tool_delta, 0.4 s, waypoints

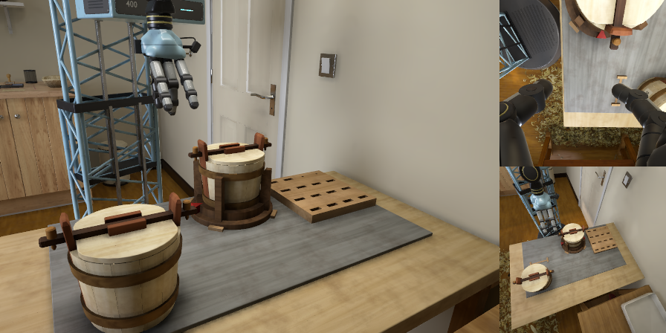R -211 155 892, 2 100 -2, 50 -3 -87, 80, tips 0 -53 176, 30 125 157, 0 51 178, -30 123 158. Base. Camera 471, 1 34 94, 100 -3 0

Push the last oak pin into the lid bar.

R493490488501500500501t500500500i500499501m500500500r500502498 B500500500
